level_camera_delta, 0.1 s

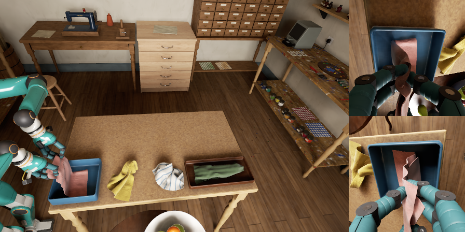R -465 827 467, 30 94 18, -94 32 -12, 0, tips 0 -7 147, 12 6 147, -12 4 148. L -475 828 559, 34 93 -11, 94 -32 14, 0, tips 0 5 143, 12 -6 145, -12 -6 145. Base. Camera 1000, 5 69 72, 100 -7 0

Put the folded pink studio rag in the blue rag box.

R487516498499500504500t500525486i500483491m500481490 L487516498499500504501t500485492i500513494m500513494 B500500500
